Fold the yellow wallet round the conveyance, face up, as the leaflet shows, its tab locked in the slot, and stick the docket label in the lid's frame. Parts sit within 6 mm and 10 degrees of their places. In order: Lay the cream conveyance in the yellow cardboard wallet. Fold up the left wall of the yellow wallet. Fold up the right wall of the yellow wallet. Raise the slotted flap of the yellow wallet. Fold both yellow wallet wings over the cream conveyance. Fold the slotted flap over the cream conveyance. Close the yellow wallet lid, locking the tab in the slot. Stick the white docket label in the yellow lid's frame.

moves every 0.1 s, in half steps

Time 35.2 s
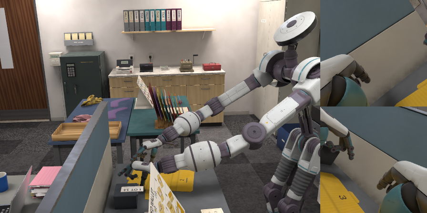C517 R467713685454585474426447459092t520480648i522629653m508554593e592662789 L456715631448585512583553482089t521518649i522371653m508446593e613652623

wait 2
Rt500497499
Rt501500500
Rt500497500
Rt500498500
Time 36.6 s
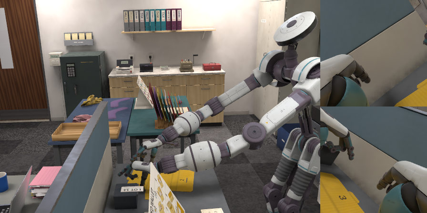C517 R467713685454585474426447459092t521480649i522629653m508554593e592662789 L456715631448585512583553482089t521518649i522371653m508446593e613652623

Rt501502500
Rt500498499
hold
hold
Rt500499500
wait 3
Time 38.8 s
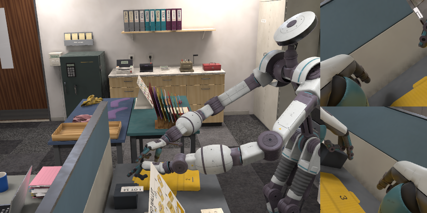C517 R475713682456585472428447455091t521481648i522629653m508554593e593662792 L470715629448585509584552486086t521514651i522371653m508446593e628658604

R528506487498490501500 L559504483501488502500e581588501
R532506489498490501500t503499500 L566502483500488503500t501504498e585586506
R535506489498490501500t503497499 L568502486500488503500e584578512
R535506489498490501500t503498499 L570502487500488500500t500503499
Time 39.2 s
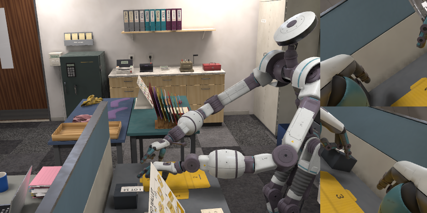C517 R482713680458585469432447449090t521481649i522629653m508554593e593660796 L485715626447585504585553493089t522518649i522371653m508446593e645675605

R534506491498490501500t502497499 L569502490500488500500
R536506491498488501500 L569502493498486501500
R536506494498488501500 L570502494500486500500t500500501
R536508497497490500500 L571504499500488500500t500501500
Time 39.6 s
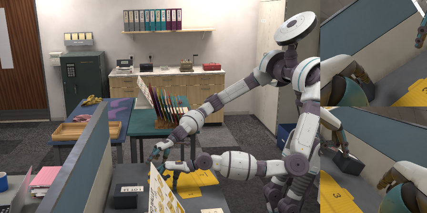C517 R489713678460585466436447444090t521482649i522629653m508554593e594659801 L500715625447585500585553501090t521519649i522371653m508446593e661687609

R536508497497490500500 L570504500500488500500t499500500
R536508497498490501500 L569504503499486498500t500496501
R536508497498488501500 L571504504499486498500
R537508498497488500500 L570504507500488500500
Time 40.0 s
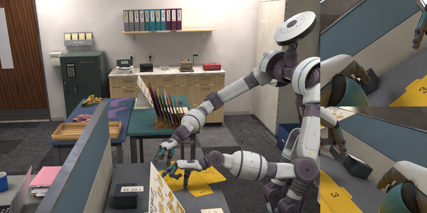C517 R497713677463585463441448439089t520482649i522629653m508554593e594657805 L515715626447585495584553508087t521516650i522371653m508446593e676697615

R535508502497490500500 L567502510500488500500t501497502
R535508502497490500500 L566502511499488498500
R534510501497490500500t504497498 L563504511499488498500t500499501
R528510503498492501500t504497499 L556504511499488498500t500501500
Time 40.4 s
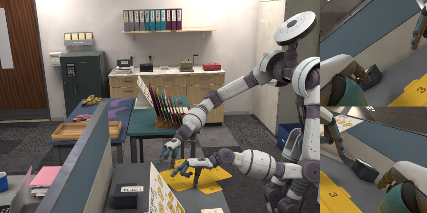C517 R504714677466585460445448435090t521482649i522629653m508554593e594654810 L528714629447584491583554514084t522513652i522371653m508446593e689703624

R525508503498492501500t503496499 L547504511499490498500
R520506502t502498499 L536504507499492498500
R511504501497496500500t503497499 L523500502e519506510
R501496502 L509492495
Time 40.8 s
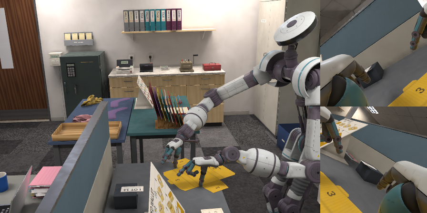C517 R507714678468585459448448433089t522482649i522629653m508554593e594652812 L535714631448585489583553518085t522513652i522371653m508446593e696706630

R494482502 L501480489500498497500
R494466505t500500501 L507464492
R499454511502500499500t498504502 L520452499501500494500
R512446521505500496500t498505502 L533444506502500490500
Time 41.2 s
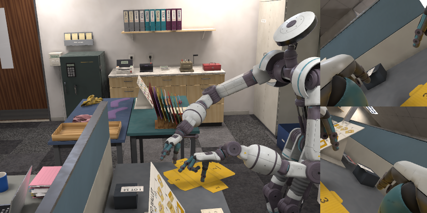C517 R506706680468585459448448433089t523482650i522629653m508554593e592647815 L538706630450586489584551518085t522514652i522371653m508446593e696705627

R524438527506500495500t498505502e483426542 L540438508502500490500
R532438530508500494500 L543438512502500490500
R531440532508500494500 L537446511502500490500
R526446528508498494500 L529458507
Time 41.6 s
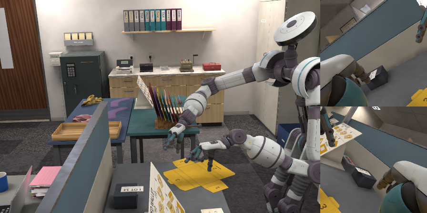C517 R513692686471588464446453430085t522487652i522629653m508554593e590633824 L546693632456589490587545519085t522514652i522371653m508446593e696704623

R519460520505498493500 L518476503501500494500
R510480510 L507490502
hold
R502502499502500499500
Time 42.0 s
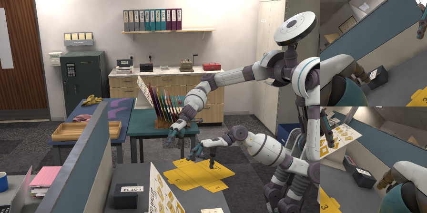C517 R515689688473590465445456429085t522487652i522629653m508554593e590626828 L548691633457590490588544519085t522514652i522371653m508446593e696704622

hold
R500500500
hold
hold
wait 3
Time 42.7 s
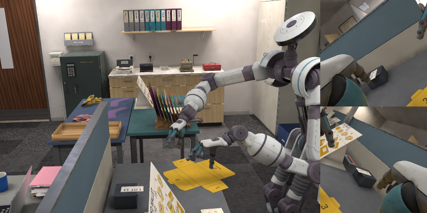C517 R515689688473590465445456429085t521487652i522629653m508554593e589626828 L548691633457590490588544519085t522514652i522371653m508446593e695704622

hold
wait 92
L501500494
L503502472496500495500
L504504445490500490500e495478450
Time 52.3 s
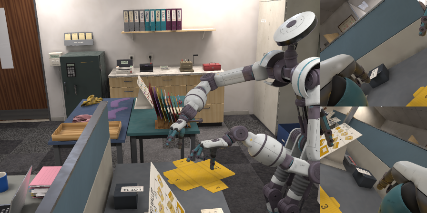C517 R515689688473590465445456429085t521487652i522629653m508554593e589626828 L549691629459591488589542518085t522514652i522371653m508446593e695703620

L503504421485500484500
L506508405482500481500
L505508398482498481500
L508510396482498481500
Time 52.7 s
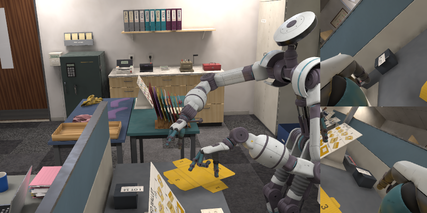C517 R515689688473590465445456429085t521487652i522629653m508554593e589626828 L550693611470593477593534514085t522514652i522371653m508446593e694696606

L508510396481500480500
L507512394481500480500
L505514395481498480500
L506516397481498480500
